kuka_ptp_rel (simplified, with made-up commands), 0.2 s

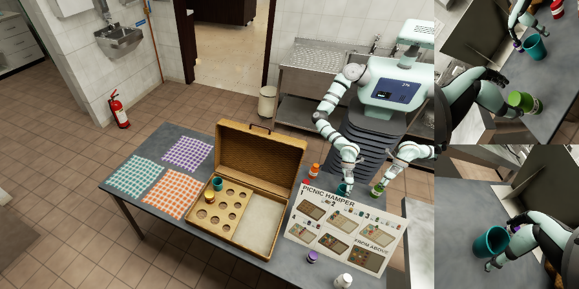R joints 41 25 -42 80 46 -72 51, 554 -100 888, 0 0 -100, 96 28 0, 81, tips 13 -11 103, 18 89 104, 3 89 106. L joints 36 28 -46 103 47 -89 68, 473 65 922, 0 0 -100, -95 31 0, 58, tips 13 -4 105, 18 -75 106, 4 -75 105. Torso joints 348. Base. Camera 1483 -356 1944, -63 -34 -70, -44 90 -5

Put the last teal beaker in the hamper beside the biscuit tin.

R: PTP_REL {A1 -0.52, A2 -1.07, A3 -0.80, A4 -3.11, A5 -1.99, A6 3.59, A7 -1.43}
L: PTP_REL {A1 -0.82, A2 -0.39, A3 -0.87, A4 -1.94, A5 -2.20, A6 3.01, A7 -1.15}
L: GRIP(58.1)
